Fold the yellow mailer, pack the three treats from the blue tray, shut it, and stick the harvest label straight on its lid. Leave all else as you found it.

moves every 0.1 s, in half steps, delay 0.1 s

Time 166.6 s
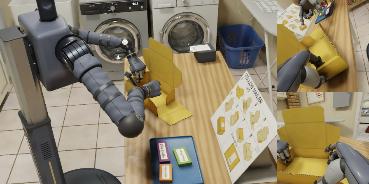C533 R495737622488569571589476538063t515493624i515599625m506543574r490540567l479539560e475694500 L479758678504600494447507584007t513467625i523444624m506445624r489457555l478459551e391697715

R501508499494482490500t500512492i500487487 Lt500502500i500497501m500498500
R502510496494478487500t500510488i500495493 L498504504t500503500i500496501m500496500
R502510496492474485500t500503495i500496493 L497502505t500504499i500495500m500494500r500500501
R499512496491470484500t500503493i500499496 L498496504t501511499i500487500m500486500r500501502l500501504
R500512494491468481500t500503498i500497498r500500499l500500499 L499480501t501518500i501479501m500479501r501503508l500501503
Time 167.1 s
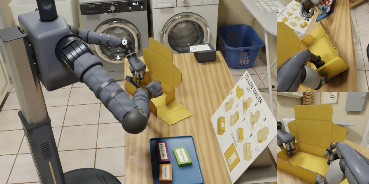C533 R495740621483575564577470556036t515511615i515581613m506543574r490540566l479539560e479690499 L478758679503600495444505583017t513471625i523439625m506439624r489457556l478459551e390697716

R499512493491470481500t500508497i501494499m500500498r500501498l500500498 L501464499t501518500i501479501m500479501r500502505l501502506
R499512493490470482500t500502500i500498500m500500499r500501500l500500499 L503448497t501512500r501503504l501501504
R499512493490470482500t500504499i500496499m500500498r500501499l500500499 L503442495r500501503l501501504
R499510493490470482500t500497498i500504500m500500501r500500501l500500501 L503448492r500500502
R498512494490470482500t500500499i500500499m500500501r500499500l501500500 L507462486501500501500r500500502
